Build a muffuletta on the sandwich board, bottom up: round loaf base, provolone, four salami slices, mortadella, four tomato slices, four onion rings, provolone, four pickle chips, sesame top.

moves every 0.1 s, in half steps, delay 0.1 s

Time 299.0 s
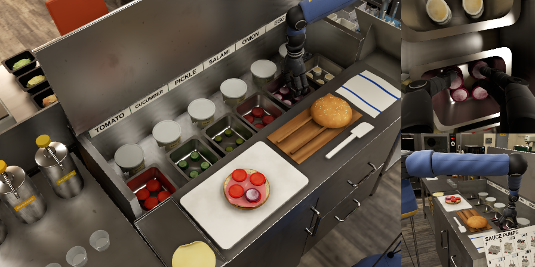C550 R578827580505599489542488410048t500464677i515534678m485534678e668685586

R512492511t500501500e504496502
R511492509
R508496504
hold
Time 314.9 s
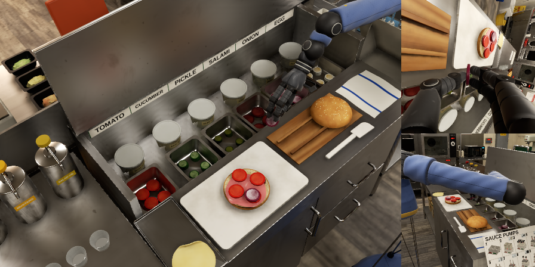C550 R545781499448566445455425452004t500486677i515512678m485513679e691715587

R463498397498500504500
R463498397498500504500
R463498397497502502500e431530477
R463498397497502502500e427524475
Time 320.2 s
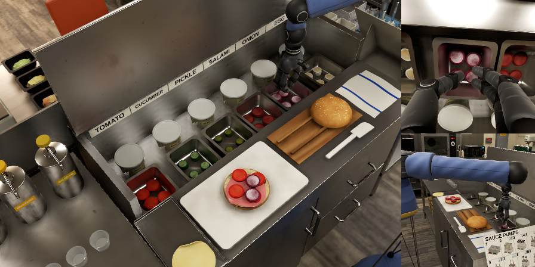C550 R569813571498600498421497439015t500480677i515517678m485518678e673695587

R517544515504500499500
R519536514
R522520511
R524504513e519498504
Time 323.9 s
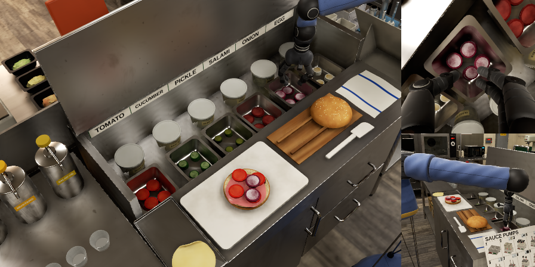C550 R577814580492600502403492521037t500469677i515529678m485529678e687700589

R504496499502528503500t500497500i500503500m500502500
R504492499501526502500i500502500
R503494498501526502500t500497500i500502500m500503500
R502496499502528503500m500502500
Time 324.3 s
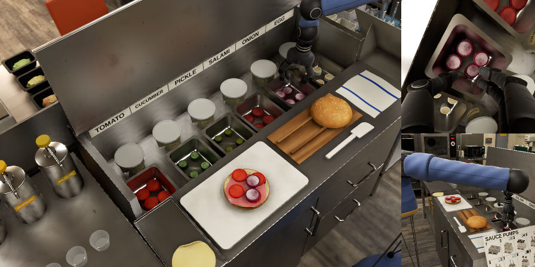C550 R577814580491600504409490541043t500466677i515532678m485532678e689700589

R502496499502526503500i500502500m500502500
R503494498501520502500
R501494497501516502500
R501496497e496496501
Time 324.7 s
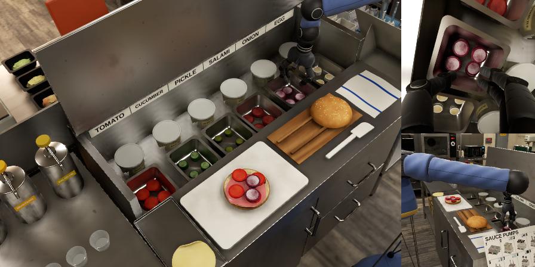C550 R578814580490599507419488557047t500465677i515534678m485534678e690702589

Re496494501
hold
hold
hold
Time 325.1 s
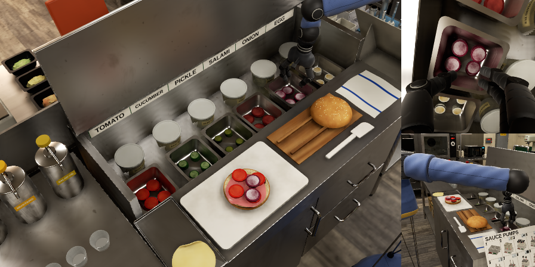C550 R578813580490599507421488560047t500464677i515534678m485534678e690700589

R507514500
R517530503
R522540504502502499500
R522540504
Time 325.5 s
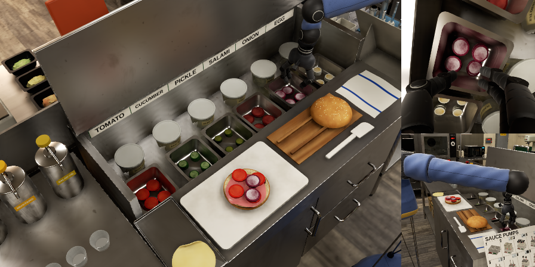C550 R579817581490599507421488560047t500464677i515534678m485534678e691702589

R516532501500500500500
R510522500
R504518499
R503514501
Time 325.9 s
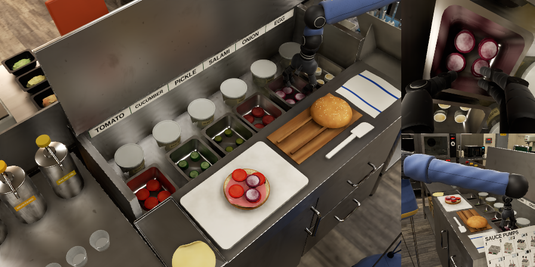C550 R583825582491599507421488560047t500464677i515534678m485534678e693706589

R500508500
R498502497
R494500495
R493498493t500499500
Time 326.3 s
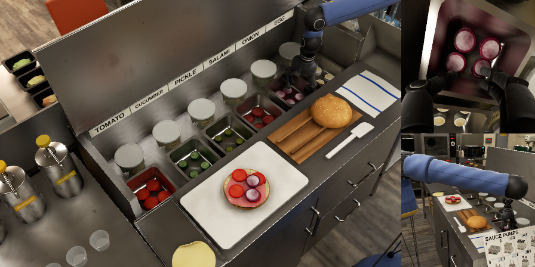C550 R583827583491599507421488560047t500465677i515534678m485534678e692707589

R490498492
R490498492
R490498492
Rt500499500
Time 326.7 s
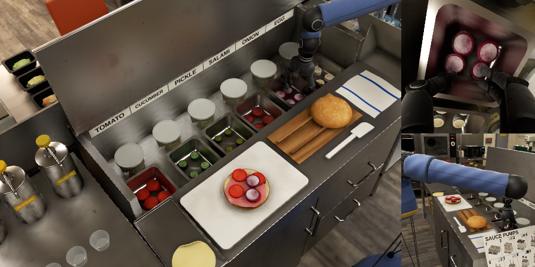C550 R581827582491599507421488560047t500464676i515534678m485534678e690707589

R498496497
R502494499
R502492499
R504490499
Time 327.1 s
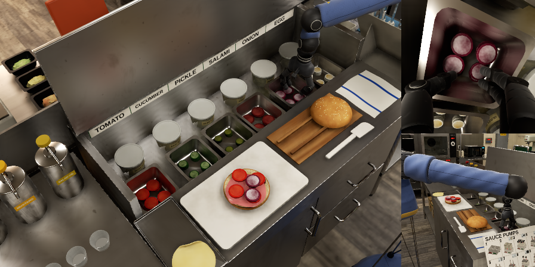C550 R580827581491599507421488560048t500464676i515534678m485534678e690707589

R510490500
R514490503
R511492502
R507496503
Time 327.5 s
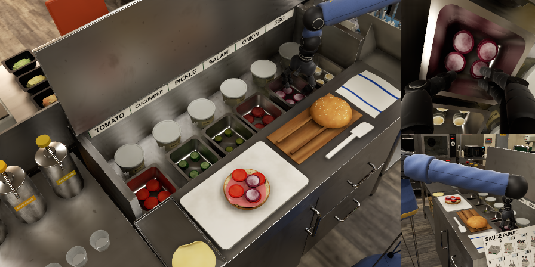C550 R582826582490599508421488560048t500464676i515534678m485534678e692707589

hold
hold
hold
R504500495
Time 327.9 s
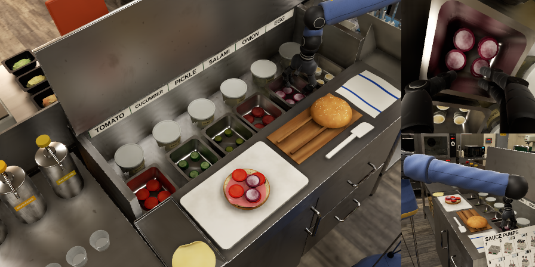C550 R582826583490599507421488560048t500464676i515534678m485534678e693707589

R504504495
R503506498
R503508498
R502508496e494502499
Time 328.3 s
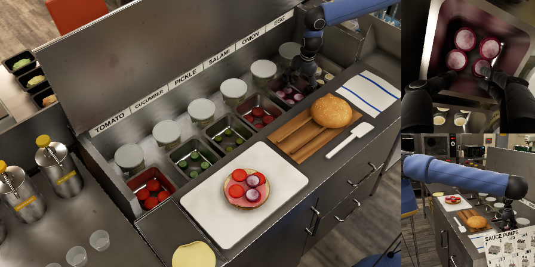C550 R583827583490599508421488560048t500464676i515534678m485534678e693707589

R499504496
R497500495
R497500495
R497498495t500501500
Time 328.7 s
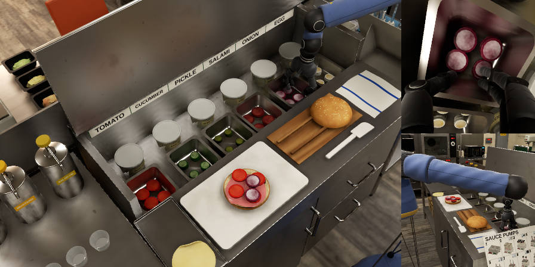C550 R583829582491599508421488560048t500464676i515534678m485534678e692707589

R495496493
R495496493
R495496493
R495496493
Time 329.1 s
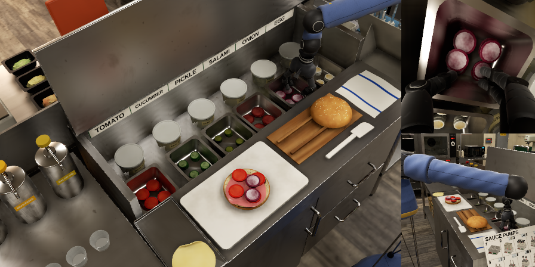C550 R582829582491599508421488560047t500465676i515534678m485534678e691707589

R493496493
R489498491
R485498489
R484496487t500499500
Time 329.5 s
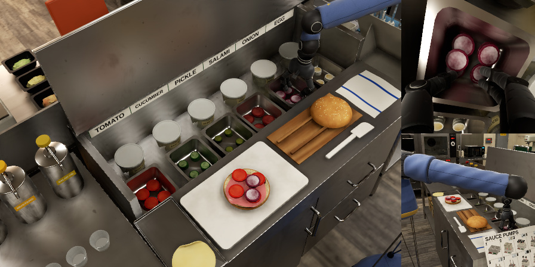C550 R580829580490599507421488560047t500465676i515534678m485534678e690708588

R484496487
R485496489
R484496487
R484496487
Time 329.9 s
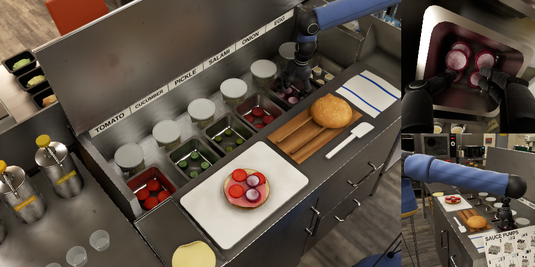C550 R576829578491599507421488560048t500464676i515534678m485534678e686708588

R485498489
R489498491
R493496493
hold
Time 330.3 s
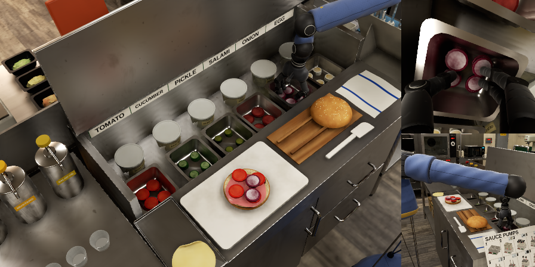C550 R573829576491599507421488560048t500464676i515534678m485534678e683709587

hold
hold
R503488498
R506476498
R506462501502500503500e513480505
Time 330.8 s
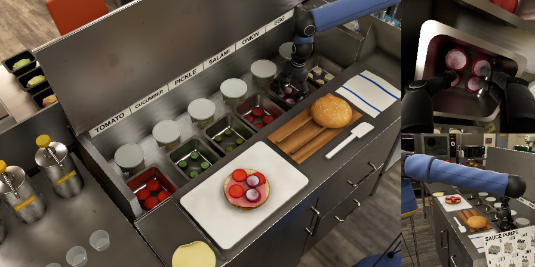C550 R573828576491599508421488560048t500464676i515534678m485534678e683709587

R502454503505500507500
R498458501507492510500t500502500i500498500m500498500
R496470498510482510500t500503500
R496476498508478512500t500502500
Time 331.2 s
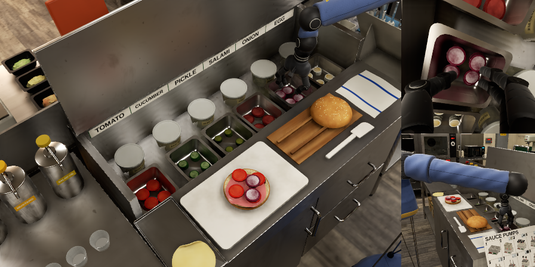C550 R573820577486598510421482558047t500464676i515534678m485534678e687705589

R496476498506480513500t500502500i500498500m500498500
R495476496507480514500t500502500m500498500
R495476496507478514500t500502500i500497500m500497500
R495478496506478513500t500502500i500498500
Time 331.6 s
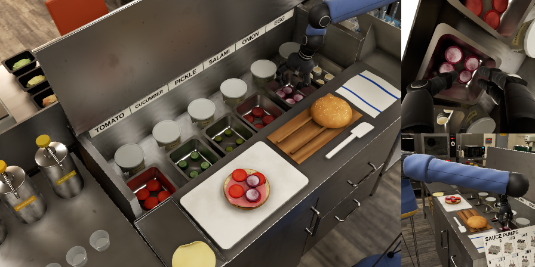C550 R572815577475596513415472544042t500467676i515532678m485531678e695703590

R496478498505478514500t500502500i500497500m500498500
R495478496506478515500t500502500m500498500
R496476498506480515500t500502500i500498500m500498500
R495476496503480515500t500502500m500498500
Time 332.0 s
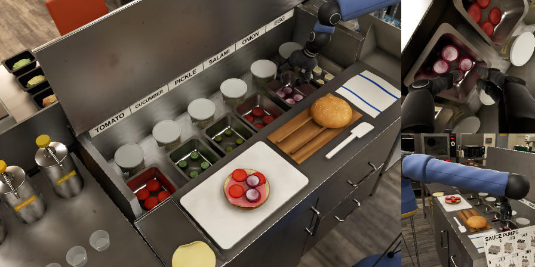C550 R570811577463592512412461527037t500470676i515529678m485529678e705703590

R496478498502480513500i500498500e543492499
R496480498501482512500t500502500m500498500
R499484498501488509500t500499500i500501500m500499500
R501492497502494506500t500502500i500499500m500498500
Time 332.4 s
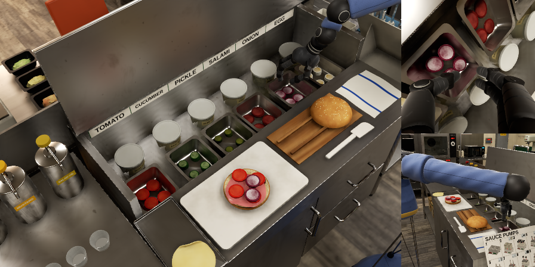C550 R569806577453588508413452514033t500472676i515527678m485527678e713701590

Rt500500501m500501500
Ri500499500m500501500
Rm500501500
hold
hold
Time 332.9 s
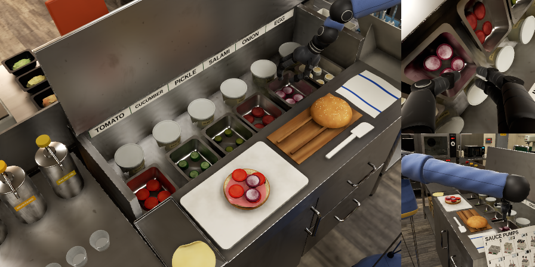C550 R569806577450587507414450511032t500472677i515526678m485527678e715701590

R499512496498500494500t500500499
R497528495495500486500
R495542496496500481500
R494548499498500477500t500499500i500501500
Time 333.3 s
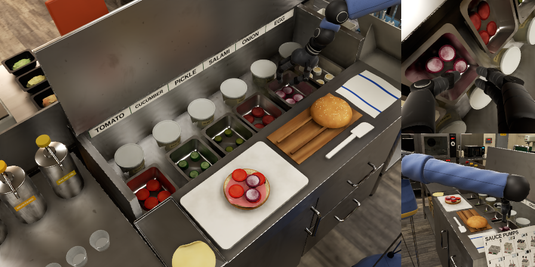C550 R569810577456590505411456512032t500472676i515526678m485527678e711702590

R496552498497500475500
R496548498497500475500e422512496
R498542497499500484500e446510496
R501536497
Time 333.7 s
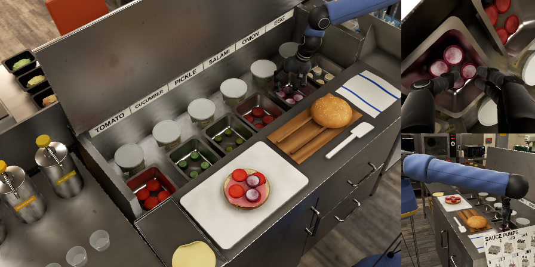C550 R568822577472596503405472512033t500471676i515527678m485527678e696705589

R503532498
R501526497501500502500
R496518498503500508500t500502500i500499500m500498500
R494508502502500513500
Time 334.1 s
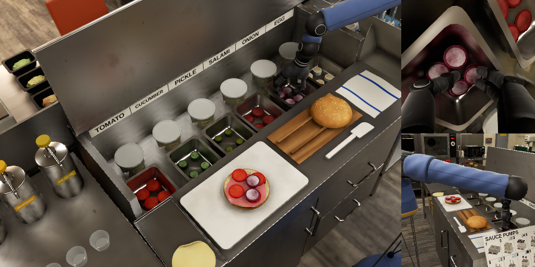C550 R568830576472596503405472513033t500471676i515527678m485527678e693708589

R495498503501500516500i500499500
R497494502503500515500t500502500i500499500m500498500
R495494503503500515500
R496496505502500510500t500502500i500498500m500497500
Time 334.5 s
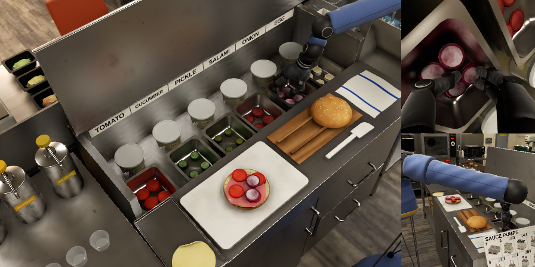C550 R566830578462592505408462512028t500474676i515525678m485524678e699710589

R501496502499500503500t500504500i500496500m500495500
R502494499499500496500t500504500
R496494498t500504500i500496500m500495500
R489496498500500500500t500504500i500496500
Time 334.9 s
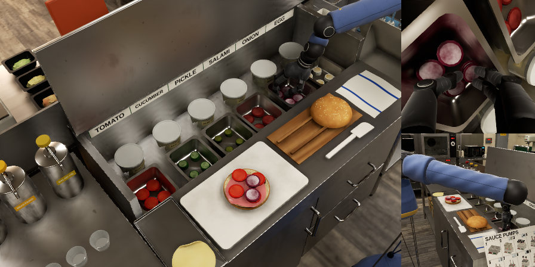C550 R566829579461592505409461512020t500478676i515522678m485520678e701710589

R492496498503500515500i500496500
R499494498505500528500i500499500e567514498
R505490497506500537500t500502500i500499500m500498500
R502488496506500540500
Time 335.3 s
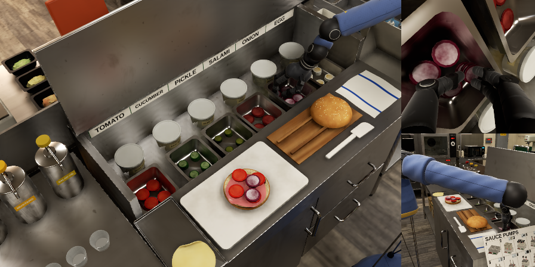C550 R564829579450586507415449511014t500481676i515518678m485517678e706712589

R501488497505500538500m500498500
R499486498506500537500t500501500i500499500m500501500
R497484499505500535500t500500501e549516490
R499482498504500531500
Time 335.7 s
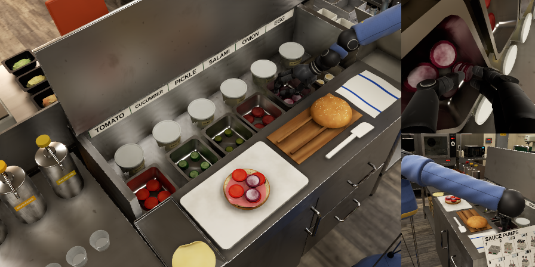C550 R564826579429570510431428509013t500482677i515518678m485516678e721716587

R497482499505500528500
R494484499504500524500t500500499
R492486498502500520500
R487486499503500518500
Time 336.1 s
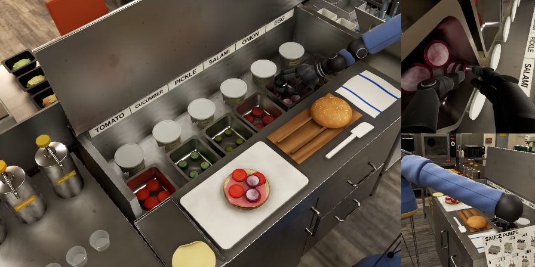C550 R563823579417555511445417508013t500482677i515517678m485517678e728719586

R486488500504500512500
R487492499502500506500
R486494497
R489494498
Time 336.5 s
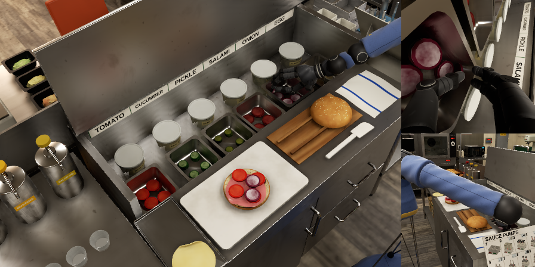C550 R560821580414549511451413507013t500481676i515517678m485517678e728721585

R492498498499500496500
R497502499499500491500
R499502498500500493500
hold
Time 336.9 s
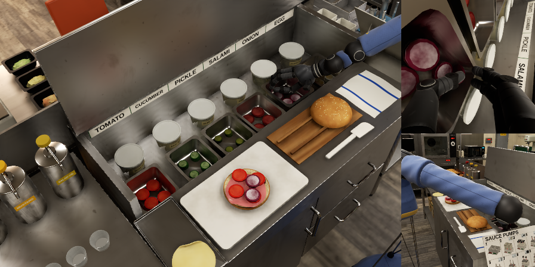C550 R558822580416552511448415507013t500481676i515517678m485517678e726721586

hold
R502496499
hold
hold
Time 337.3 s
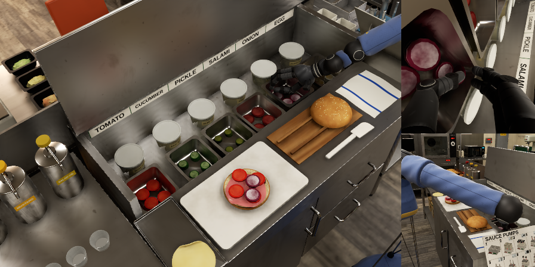C550 R558822580416553511447415507013t500481676i515517678m485517678e725721586

hold
hold
R501496497
hold
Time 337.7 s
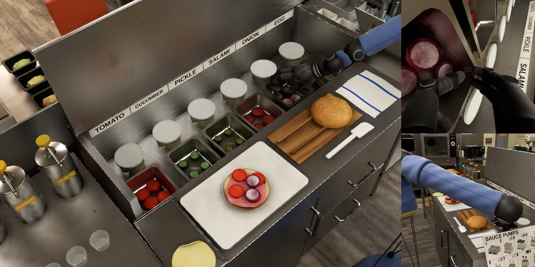C550 R558822580416553511447415507013t500481676i515517678m485517678e725721586

hold
R501500494498510490500
R501504494495518479500
R500504493496522476500
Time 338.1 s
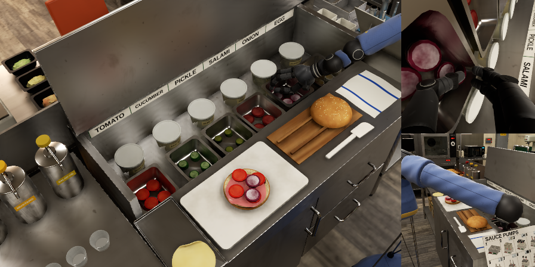C550 R558823579419557514444418511013t500481676i515517678m485517678e725721586

R500506493496522476500i500501500e457490508
R498506497493522476500t500502500i500499500m500498500
R497504499491522477500t500501500m500499500
R496506498490522475500t500502500m500498500
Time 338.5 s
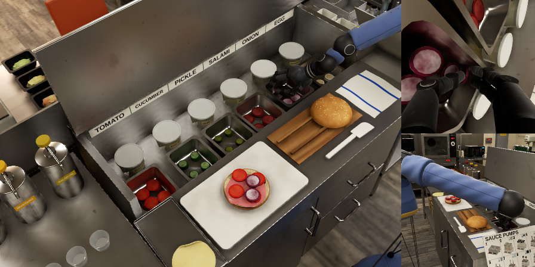C550 R558825579433571523434429524012t500482676i515517678m485516678e716719587

R496506498490522475500t500501500i500499500m500499500
R493504500490522475500t500502500m500498500
R494506499490520478500t500500501m500501500
R496502498494514485500m500501500
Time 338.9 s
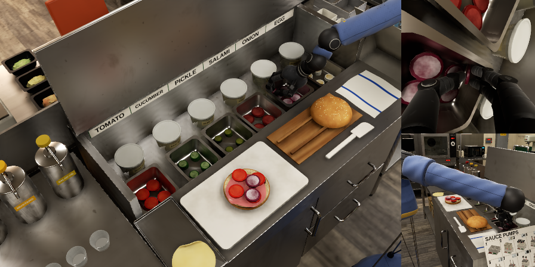C550 R558827580450582527428443540009t500484676i515516678m485514678e704719587

Rt500499500m500501500
hold
R500498500t500505499i500497500m500496500
Rt500505500i500496500
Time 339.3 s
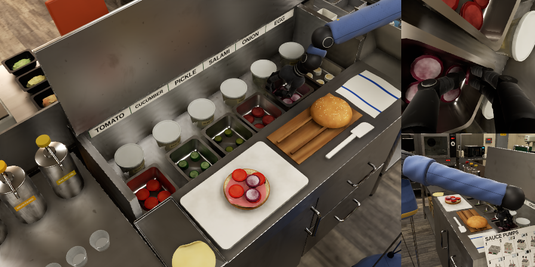C550 R558828580455585527427447544010t500483677i515516678m485515678e698719587

Rt500505500m500496500
Rt500501500i500501500m500501500
Rt500502498i500499499m500499499
hold
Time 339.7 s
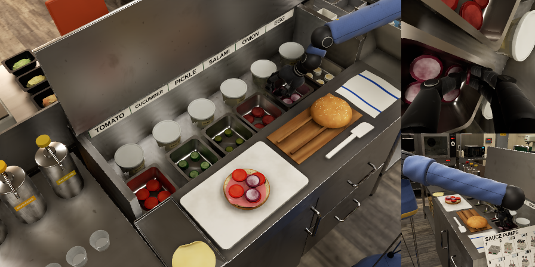C550 R558828580455585527427447544005t500486677i515515678m485513678e697718587

Rt500503499i500497500m500498500
hold
hold
hold
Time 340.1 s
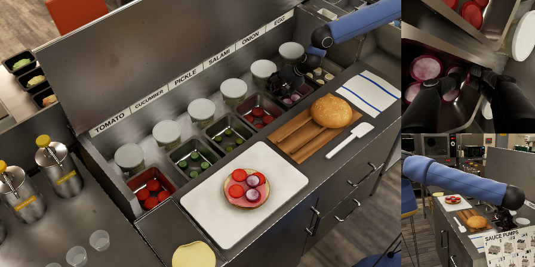C550 R558828580455585527427447544004t500487677i515514678m485512678e697719587

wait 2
R502492496
R505486494
R509474492e509488503
R513458491501498502500e518480505
